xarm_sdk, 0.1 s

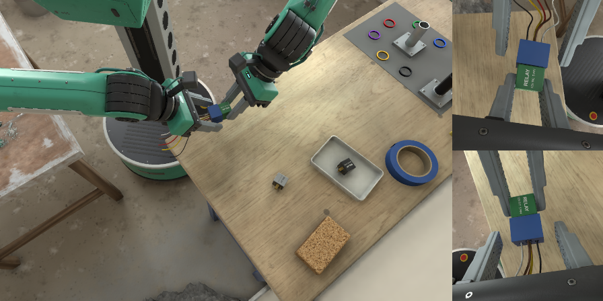R 370 354 952, -35 60 -72, 87 50 -1, 60. L 348 394 952, 29 -49 -83, -86 -50 0, 27. Camera 709 441 1526, -41 -6 -91, -15 99 0
right.set_servo_cartesian([370.1, 353.5, 952.0, -179.3, -44.0, 119.6])
right.set_gripper_position(467)
left.set_servo_cartesian([347.6, 393.5, 951.7, -179.7, -34.4, -59.9])
left.set_gripper_position(208)

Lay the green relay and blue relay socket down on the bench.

right.set_servo_cartesian([372.0, 350.2, 956.9, -179.3, -44.0, 119.6])
left.set_servo_cartesian([347.7, 393.8, 952.0, -179.7, -34.5, -59.9])
left.set_gripper_position(0)
